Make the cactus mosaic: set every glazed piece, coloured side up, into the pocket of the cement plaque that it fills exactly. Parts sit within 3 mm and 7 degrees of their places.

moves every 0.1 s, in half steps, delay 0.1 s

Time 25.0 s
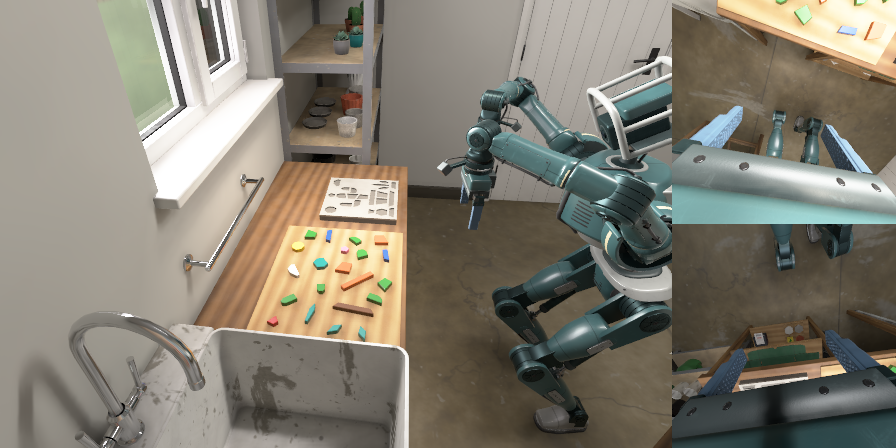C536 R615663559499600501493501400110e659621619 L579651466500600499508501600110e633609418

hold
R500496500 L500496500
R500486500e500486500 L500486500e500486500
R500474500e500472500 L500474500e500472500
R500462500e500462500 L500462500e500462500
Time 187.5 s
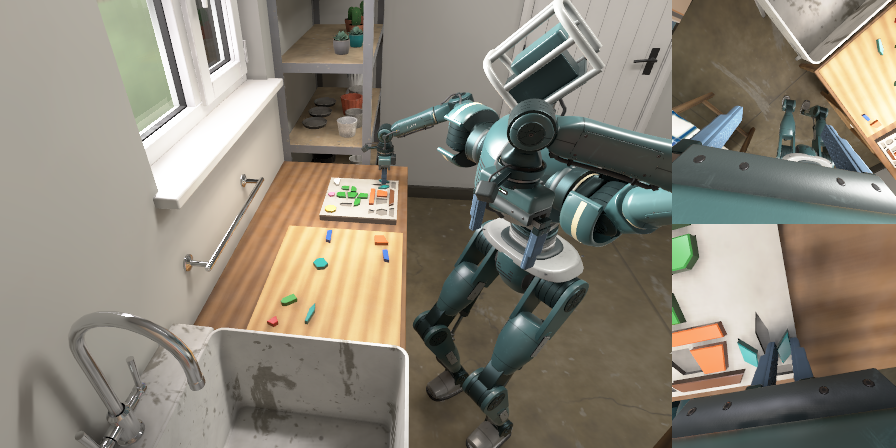C536 R540715624500600500511500599024e605628603 L565612386501600500456501590110e634574364

R500500500
R500490500
R500472500
R500454500
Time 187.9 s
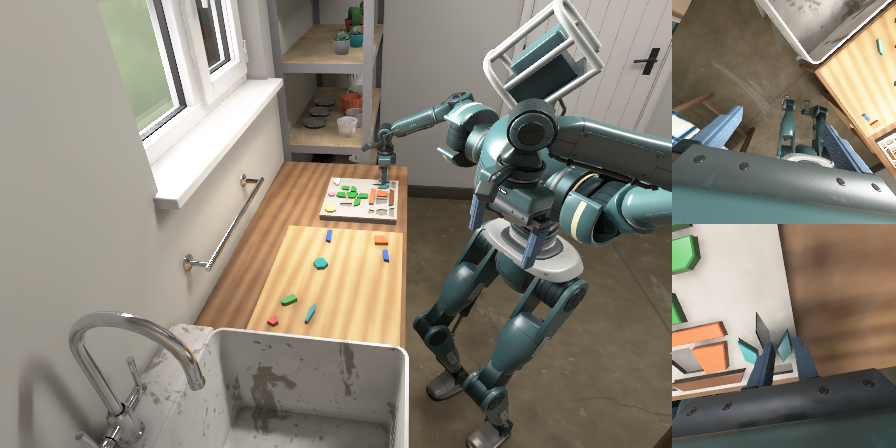C536 R540715624500600500511500599026e605628603 L565612386501600500456501590110e634574364

R500442500e514482497
R500444500
R500458500
R500476500
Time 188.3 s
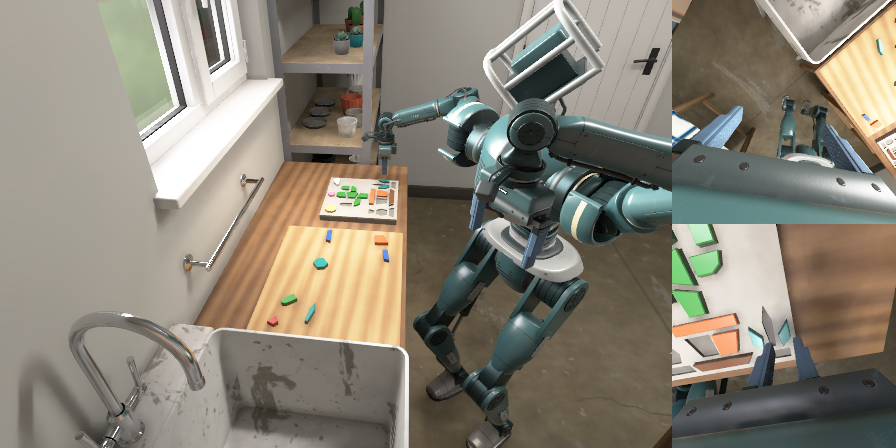C536 R540702624500600500511500599026e608624603 L565612386501600500456501590110e634574364

hold
hold
hold
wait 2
B502503501
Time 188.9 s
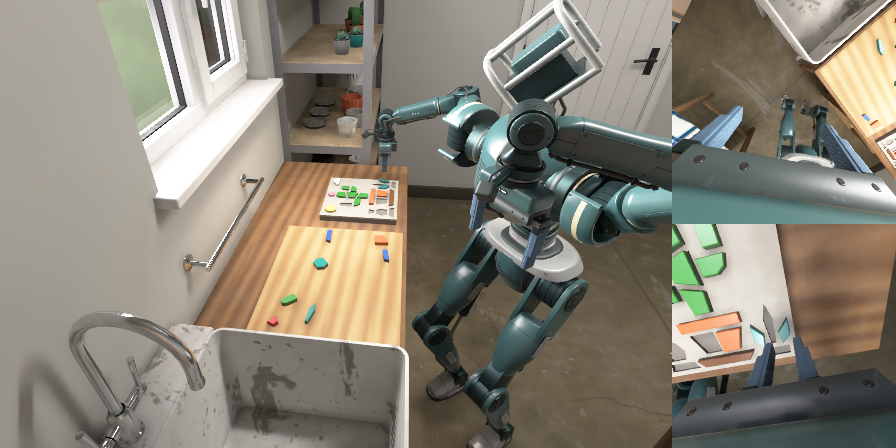C536 R540700624500600500511500599026e609622603 L565612386501600500456501590110e634574364

B505509502
B510515504
B514521506
B517525507
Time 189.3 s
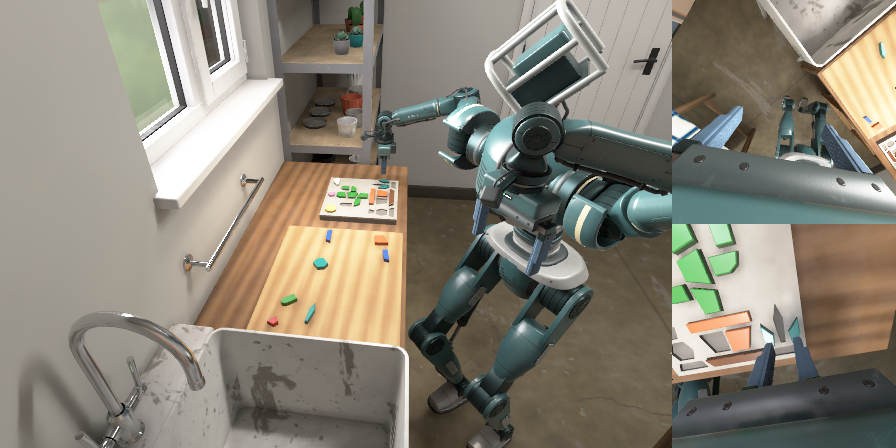C536 R538700618500600500510500599026e608622599 L566612381501600500455501589110e635574360

B519530508
B522533509
B523535510
B523535510
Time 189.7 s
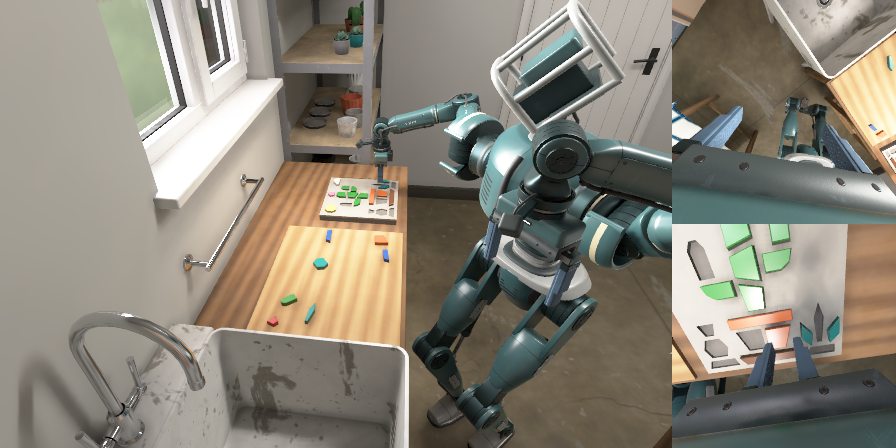C536 R533700600500600500507500600026e603622583 L566612363501600500453501588110e636574345

B523535510
B522533509
B520530509
B518527508
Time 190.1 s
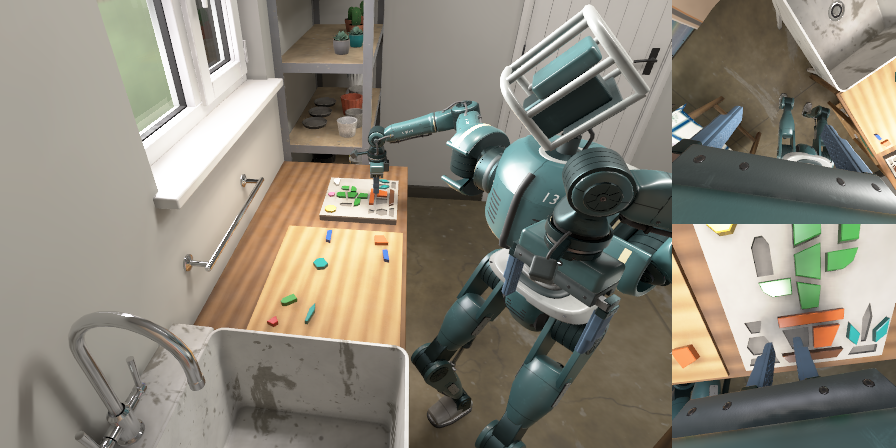C536 R528700582500600500505500600026e598622565 L567612346501600500451500587110e638574328

B515522506
B511517504
B507511503
B503505502
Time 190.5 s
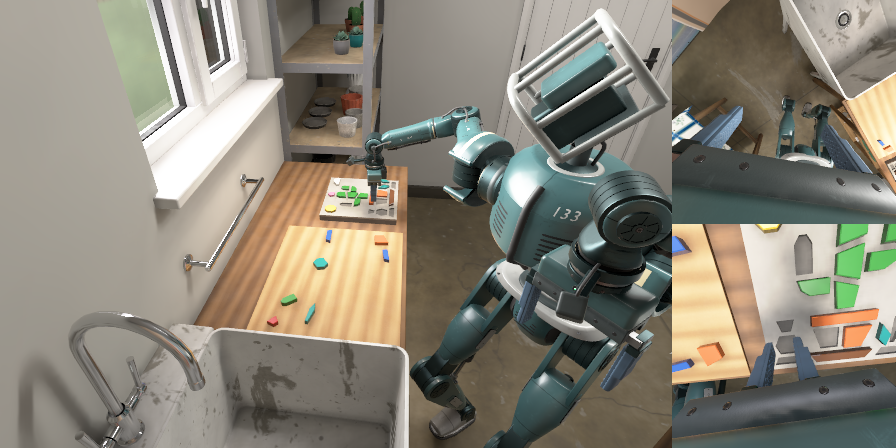C536 R525700567500600500503500600026e595622552 L569612332501600500449500586110e639574316

hold
hold
hold
hold
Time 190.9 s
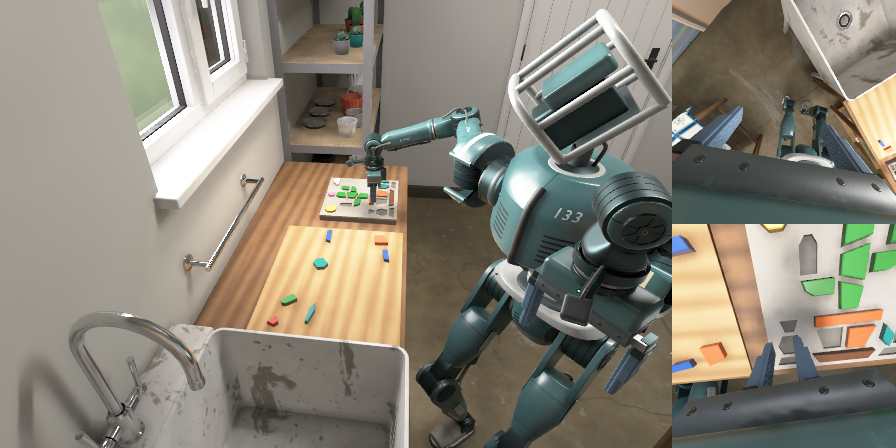C536 R524700567500600500503500600026e594622551 L569612332501600500449501586110e640574314

R490500487500498500510
R479502469500496500500
R468506450500492500500
R460506436500490500500e465506505
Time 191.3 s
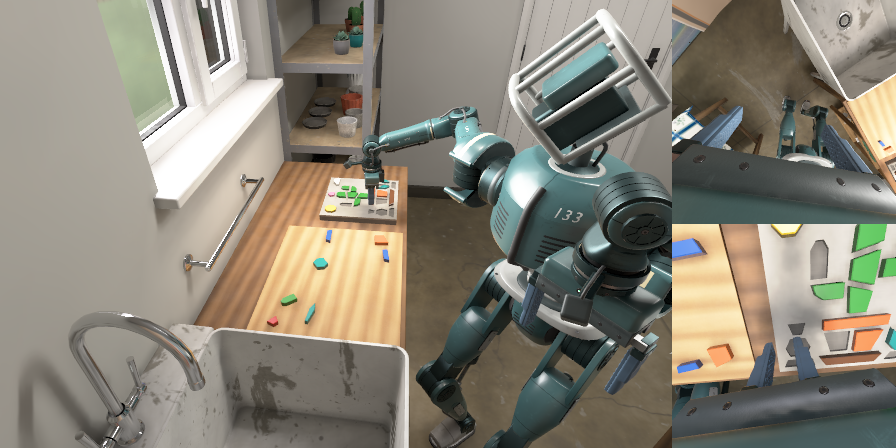C536 R521701562500600500500500600026e593622551 L569612331501600500449501586110e640574314

R449506421500488500500e453506506
R442508409500488500500e444508505
R439508406500488500500
R439508406500486500500
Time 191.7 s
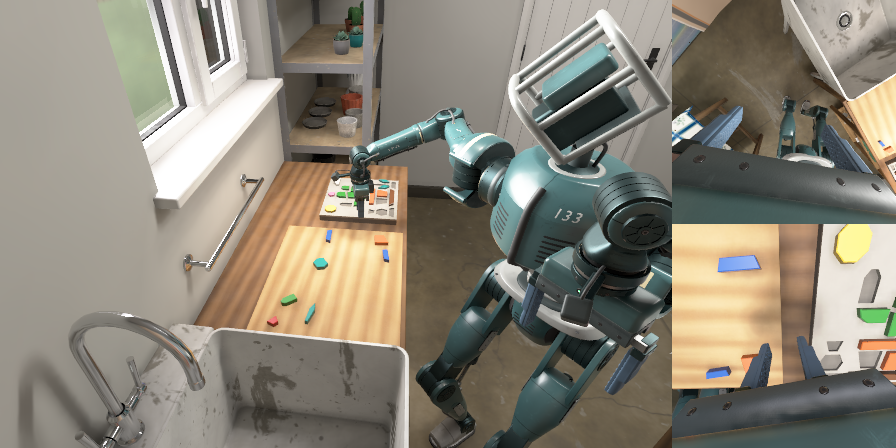C536 R510702544500600500492500600036e583623552 L569612331501600500449501586110e640574315

R439508406498486501500
R439508406498486501500e414504489
R441508405500486500500e412506483
R439508406500486500500e406504475
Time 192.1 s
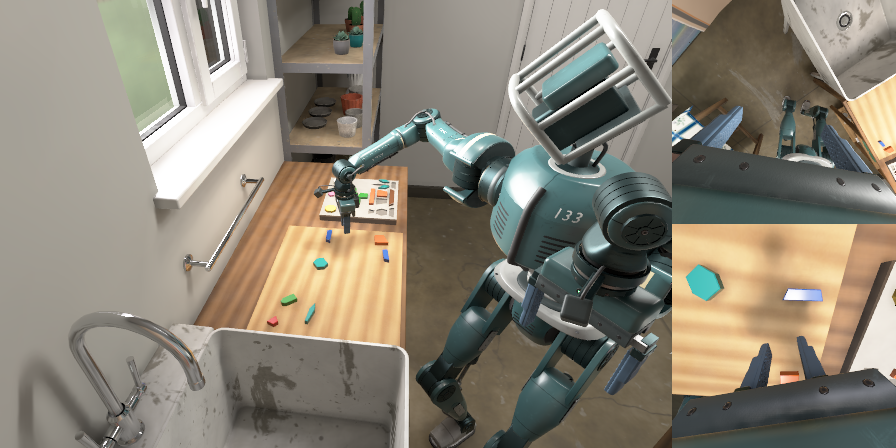C536 R497704524500600500481500598036e565623551 L569612331501600500449501586110e640574314

R439508406498486501500
R439506406498488501500
R442508407500488500500
R439508406501486502500
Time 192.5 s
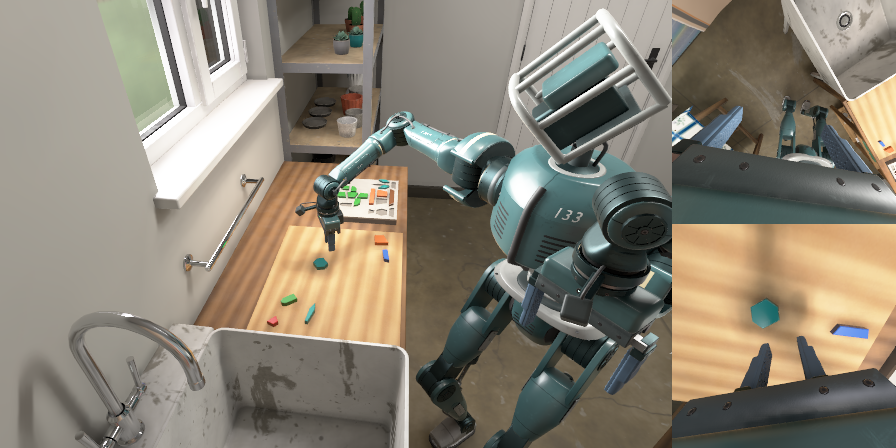C536 R484705503501600500471500596036e544623544 L569612331501600500449501586110e640574314

R440506408499486503500
R439502406498486501500
R439500406500486500500
R440502408500486500500e430498420
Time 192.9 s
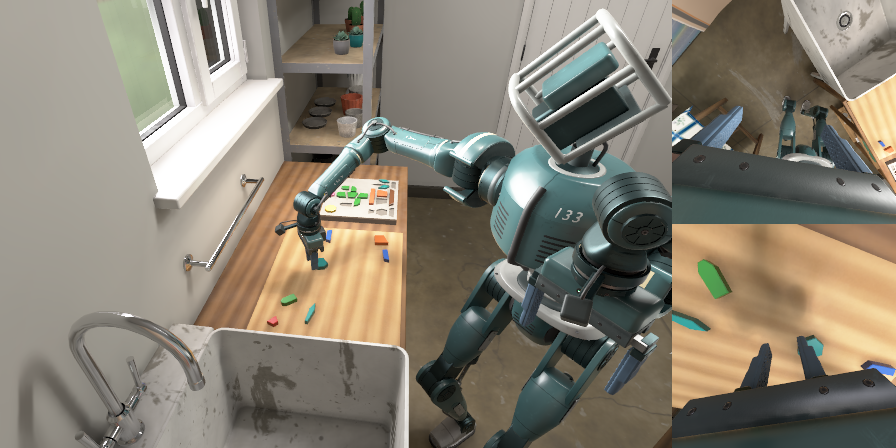C536 R471706482500600500461500592036e525622530 L569612331501600500449501586110e640574314

R445500416498488501500e442494424
R451498425499490503500
R464502441501492502500
R472508455500494500500
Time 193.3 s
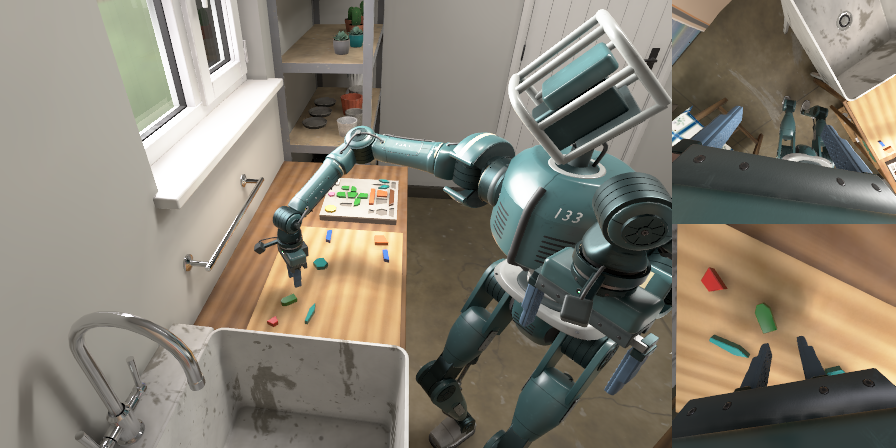C536 R461706466500600500454500589036e511621514 L569612331501600500449501586110e640574314

R481510473500496500500
R490510487
R496508495
R499504498
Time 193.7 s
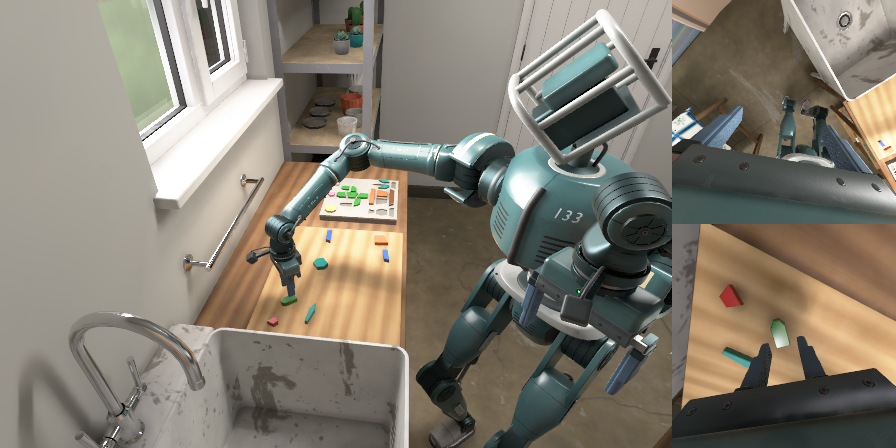C536 R456708459500600500451500587036e507623506 L569612331501600500449501586110e640574314

R499502498
hold
hold
hold
R501506497500498500500
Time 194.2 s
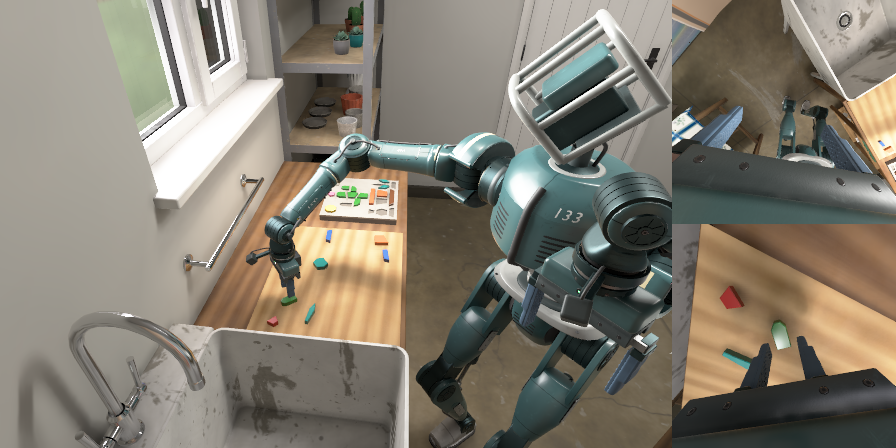C536 R456709459500600500451500587036e507623505 L569612331501600500449501586110e640574314

R500514494500496500500
R497522493500496500500
R498526494500496500500
R499524496
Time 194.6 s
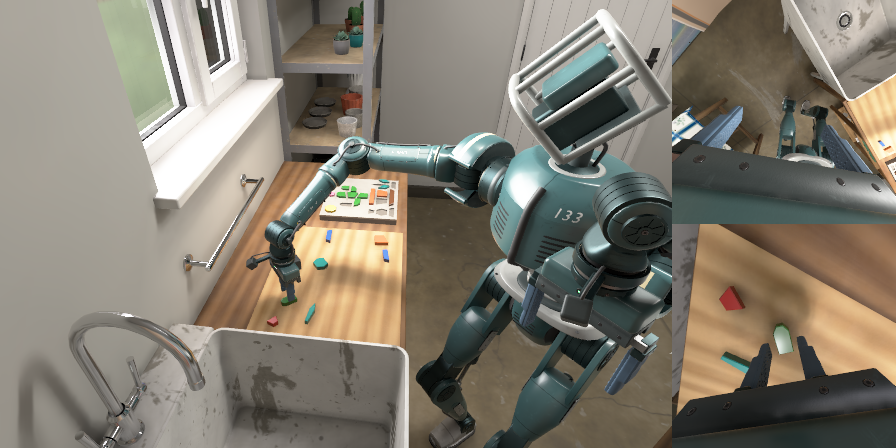C536 R456712458500600500449500586036e507625503 L569612331501600500449501586110e640574314

R499522498
R500514500
R500510500
R500504500
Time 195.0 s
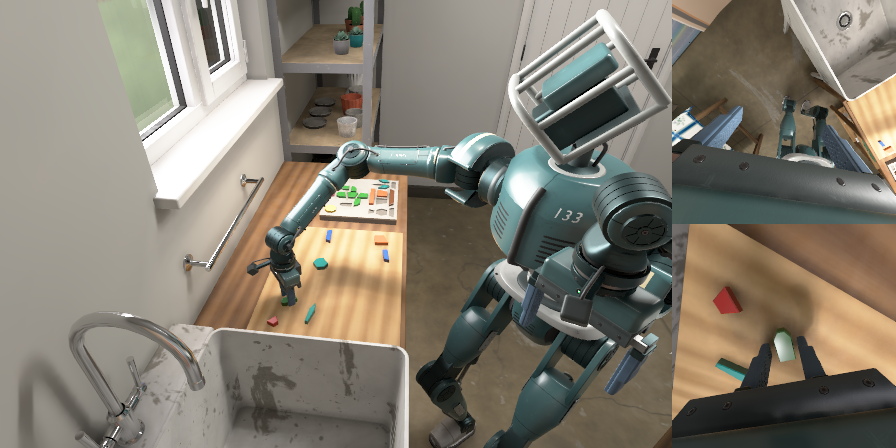C536 R456716457500600500449500586036e506627502 L569612331501600500449501586110e640574314

hold
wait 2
R500500500500500500464
hold
hold
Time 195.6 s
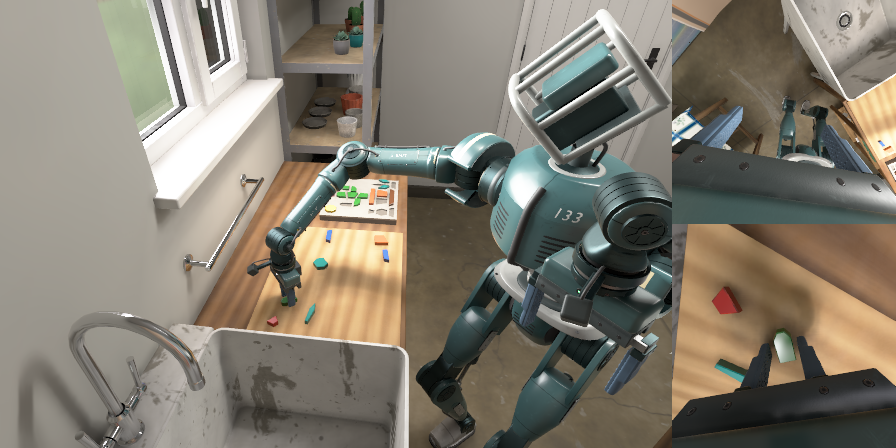C536 R456717457500600500449500586036e506627501 L569612331501600500449501586110e640574314

hold
hold
hold
R500498500
R500488500
